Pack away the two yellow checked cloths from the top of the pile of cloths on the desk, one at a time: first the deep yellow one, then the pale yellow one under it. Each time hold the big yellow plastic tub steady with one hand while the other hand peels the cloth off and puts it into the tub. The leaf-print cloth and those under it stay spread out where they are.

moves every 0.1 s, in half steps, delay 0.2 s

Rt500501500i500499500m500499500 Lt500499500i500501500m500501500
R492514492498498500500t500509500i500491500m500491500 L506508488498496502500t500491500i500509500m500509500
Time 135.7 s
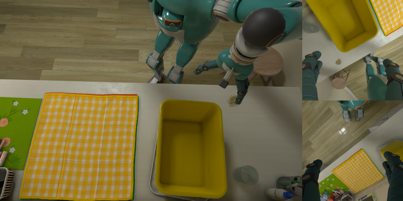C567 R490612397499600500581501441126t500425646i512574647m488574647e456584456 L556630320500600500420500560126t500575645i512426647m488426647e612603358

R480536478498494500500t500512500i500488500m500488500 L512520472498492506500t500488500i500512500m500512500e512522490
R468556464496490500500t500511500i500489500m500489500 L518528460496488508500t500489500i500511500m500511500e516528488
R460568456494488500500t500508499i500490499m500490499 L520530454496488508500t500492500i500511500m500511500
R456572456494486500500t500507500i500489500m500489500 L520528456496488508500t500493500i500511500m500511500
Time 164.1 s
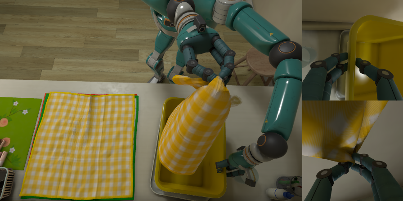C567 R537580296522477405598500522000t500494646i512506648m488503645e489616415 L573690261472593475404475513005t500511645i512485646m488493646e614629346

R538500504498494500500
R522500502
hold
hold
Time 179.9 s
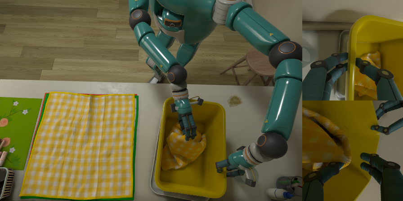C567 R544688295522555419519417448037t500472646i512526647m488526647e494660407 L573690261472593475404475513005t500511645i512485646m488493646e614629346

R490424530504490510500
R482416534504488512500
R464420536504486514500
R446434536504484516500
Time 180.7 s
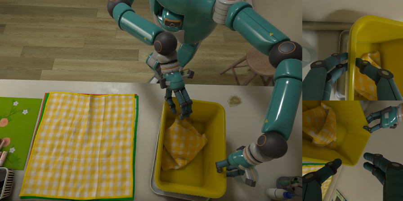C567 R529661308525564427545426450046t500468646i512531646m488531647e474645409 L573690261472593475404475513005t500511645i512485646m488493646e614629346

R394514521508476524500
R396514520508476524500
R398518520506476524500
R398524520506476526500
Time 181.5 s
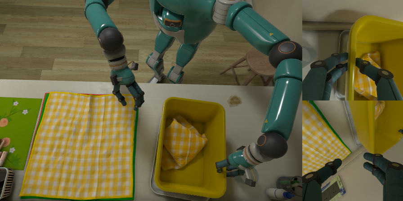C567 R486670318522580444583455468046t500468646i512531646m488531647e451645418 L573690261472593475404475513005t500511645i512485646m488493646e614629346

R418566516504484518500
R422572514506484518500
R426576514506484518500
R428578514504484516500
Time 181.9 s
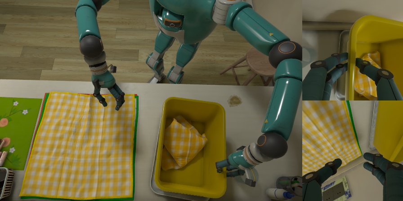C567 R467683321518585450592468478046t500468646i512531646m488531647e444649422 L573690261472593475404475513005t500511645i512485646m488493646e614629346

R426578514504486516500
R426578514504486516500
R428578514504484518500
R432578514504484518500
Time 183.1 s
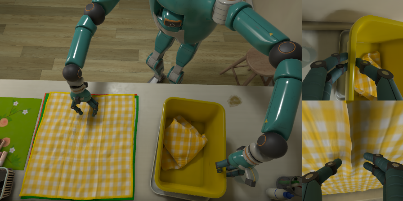C567 R431732329507591460600493501046t500468646i512531646m488531647e443670425 L573690261472593475404475513005t500511645i512485646m488493646e614629346

R500512502
hold
hold
R500502500t500504500i500496500m500495500
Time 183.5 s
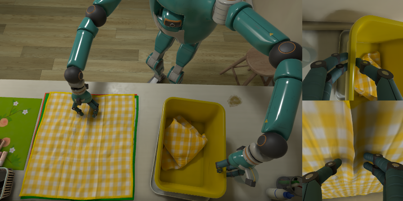C567 R431736329506591459600493501046t500468646i512531646m488531647e444673425 L573690261472593475404475513005t500511645i512485646m488493646e614629346

Rt500505500i500495500
R500502500500500498500t500505500m500495500
Rt500505500i500495500m500495500
R500500500500498498500t500505500i500495500m500495500
R500500500500498496500t500505500i500495500m500495500
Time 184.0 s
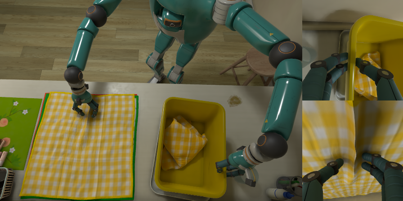C567 R431736329507591459600492501037t500473646i512527646m488526647e444673425 L573690261472593475404475513005t500511645i512485646m488493646e614629346

Rt500505500i500495500m500495500
R500500500t500505500i500495500m500495500
Rt500505500i500495500m500495500
R500498500t500505500i500495500m500495500
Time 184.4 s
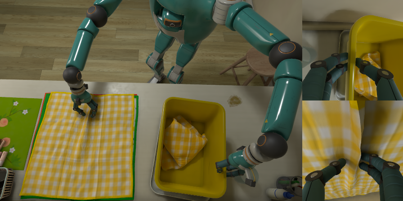C567 R431736329509591459600491502026t500478646i512522647m488520647e445673425 L573690261472593475404475513005t500511645i512485646m488493646e614629346

Rt500505500i500495500m500495500
Rt500505500i500495500m500495500
R498498500t500505500i500495500m500494500
Rt500505500i500495500m500494500
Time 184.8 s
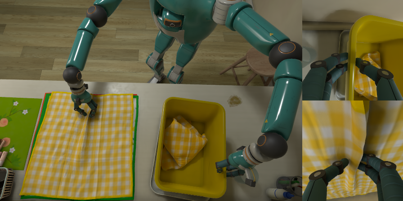C567 R431736329509591459600491502015t500484646i512517647m488515647e445673425 L573690261472593475404475513005t500511645i512485646m488493646e614629346

Rt500505500i500495500m500494500
R500498502t500505500i500495500m500494500
Rt500505500i500494500m500494500
Rt500505500i500494500m500494500
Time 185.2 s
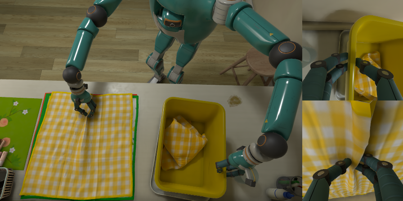C567 R431736329509591459600491501002t500490646i512511647m488508647e444673425 L573690261472593475404475513005t500511645i512485646m488493646e614629346

Rt500506500i500494500m500494500
Rt500507499i500493499m500495499
Rt500503499i500493499
Rt500510496i500492497m500490496
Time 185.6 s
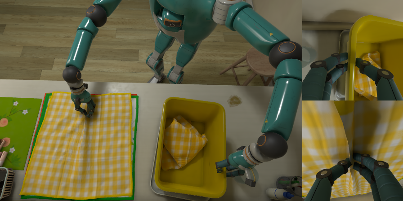C567 R431736329509591459600491501000t500492647i512508648m488505649e444673425 L573690261472593475404475513005t500511645i512485646m488493646e614629346

R500500500t500521489i500484492m500482491
Rt500531480i500476486m500474485
Rt500533478i500475485m500472483
hold
Rt500531479m500473484
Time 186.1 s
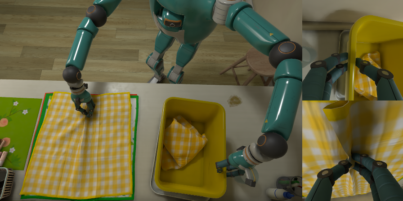C567 R431736329509591459600491501000t500494647i512505647m488504648e444673425 L573690261472593475404475513005t500511645i512485646m488493646e614629346

hold
hold
R500484500
R500468498e488478504
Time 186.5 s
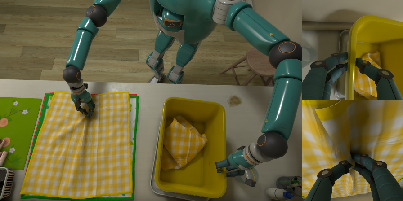C567 R431736329509591459600491501000t500495646i512505647m488504648e444673425 L573690261472593475404475513005t500511645i512485646m488493646e614629346

R500452496496500500500
R502444492492500500500
R504430484486504502500
R504416474480506504500
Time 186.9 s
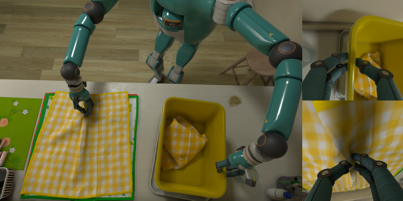C567 R431728329509590458600491502000t500495646i512505647m488504648e441669426 L573690261472593475404475513005t500511645i512485646m488493646e614629346

R506408470476506506500
R506406470474508506500
R506404470472508506500
R506404470474506506500
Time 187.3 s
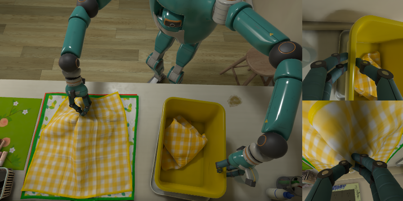C567 R432710323504583444600495499000t500495646i512505647m488504648e436664430 L573690261472593475404475513005t500511645i512485646m488493646e614629346

R508404470474506506500e492466504
R508404470474508506500e494464504
R510404474474506506500
R512404478474506504500
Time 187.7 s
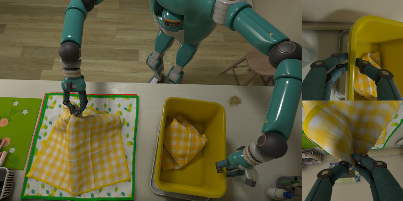C567 R433688316497570429600499494000t500495646i512505647m488503648e433658432 L573690261472593475404475513005t500511645i512485646m488493646e614629346

R514402480472504504500
R516404482472502504500
R518404484472500502500
R520402484472500502500
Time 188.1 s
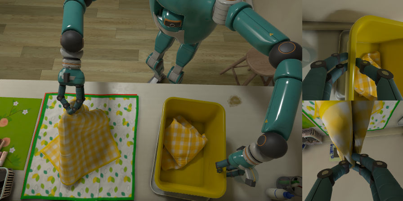C567 R436667310492554416600500490000t500495646i512505647m488503647e432652432 L573690261472593475404475513005t500511645i512485646m488493646e614629346

R520404486474502504500
R522404486474502504500
R522404488472500502500
R520406488472500502500e510474492
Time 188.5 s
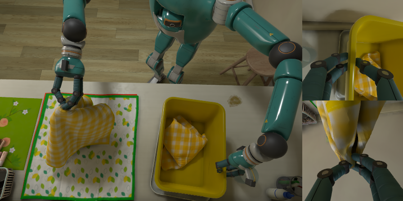C567 R440645307490537407599501489000t500495646i512505647m488503647e433647432 L573690261472593475404475513005t500511645i512485646m488493646e614629346

R518414488476500502500
R516426490480500502500
R508460494488502502500
R502486498
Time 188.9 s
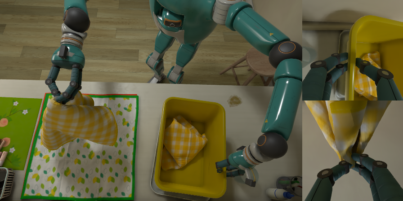C567 R445625304490518402599500489000t500495646i512505647m488503647e436642430 L573690261472593475404475513005t500511645i512485646m488493646e614629346

R500500500
hold
hold
hold
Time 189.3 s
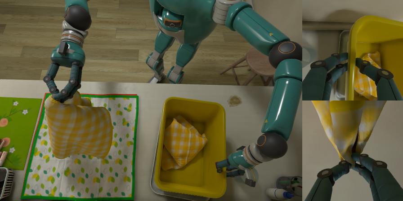C567 R445622304489515402599500489000t500495646i512505647m488503647e437641429 L573690261472593475404475513005t500511645i512485646m488493646e614629346

hold
hold
hold
hold
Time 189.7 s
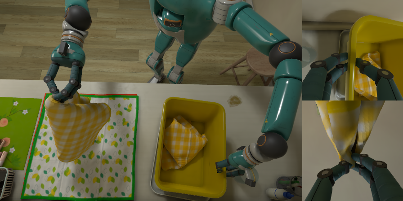C567 R445622303489515402599500489000t500495646i512505647m488503647e437641429 L573690261472593475404475513005t500511645i512485646m488493646e614629346

hold
hold
hold
hold
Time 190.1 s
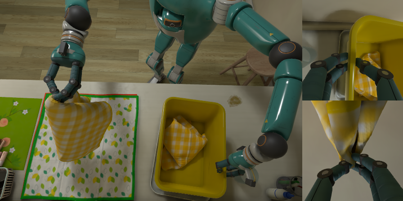C567 R445622303489515402599500489000t500495646i512505647m488503647e437641429 L573690261472593475404475513005t500511645i512485646m488493646e614629346

R528478494494498500500
R558456486490496500500
R578444482488494500500
R582440482486494500500 L502500500
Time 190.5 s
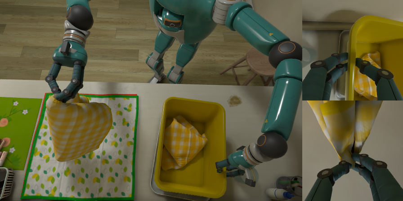C567 R449619303490512401599500490000t500495646i512505647m488503647e438641428 L573690261472593475404475513005t500511645i512485646m488493646e614629346

R584436482484494502500
R586434482484494502500
R588438482484494500500
R592440482484494500500
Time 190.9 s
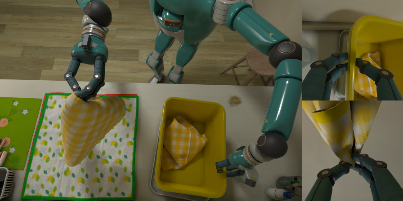C567 R467605298494502400600500494000t500495646i512505647m488503647e447636422 L573690261472593475404475513005t500511645i512485646m488493646e614629346

R594446486482494500500
R596450490482494500500
R600460492488492500500
R604464496492488500500
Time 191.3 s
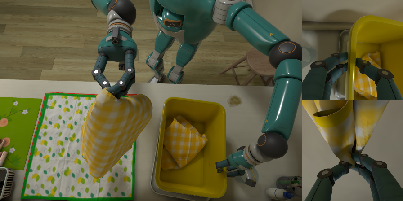C567 R488592295499490401600500499000t500495646i512505647m488503647e460632416 L573690261472593475404475513005t500511645i512485646m488493646e614629346

R606472499494484500500
R606480503494484500500
R606488507494484500500
R608492507496482500500
